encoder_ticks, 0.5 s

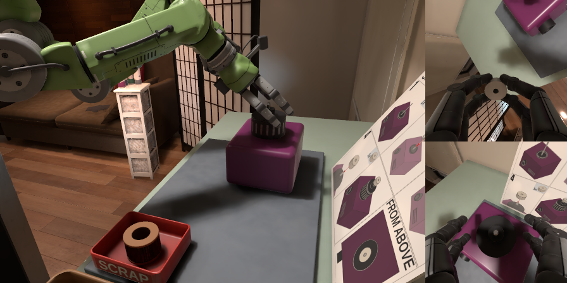R joints -41 33 29 43 148 76 -95, 658 250 178, 61 30 -74, 44 -90 0, 100, tips 18 -58 146, 18 58 147, -18 58 147, -18 -58 147. L joints 23 -3 43 98 122 131 147, 521 434 226, 43 38 -82, -59 -56 -58, 11, tips 18 13 145, 18 -14 145, -18 -14 145, -18 13 145. Torso joints 758. Base. Camera 705 -377 382, -26 87 -42, 96 27 -4
1580,2427,2381,2536,3729,2908,964,100,18,-58,146,18,58,147,-18,58,147,-18,-58,147,2306,2012,2539,3163,3431,3535,3720,11,18,13,145,18,-14,145,-18,-14,145,-18,13,145,758,0,0,2048

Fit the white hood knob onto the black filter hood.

1608,2216,2572,2707,3657,3119,861,100,18,-58,146,18,58,147,-18,58,146,-18,-57,147,2194,2165,2609,2885,3243,3791,3734,0,17,1,140,24,6,136,-12,5,136,-12,-7,135,758,0,0,2048
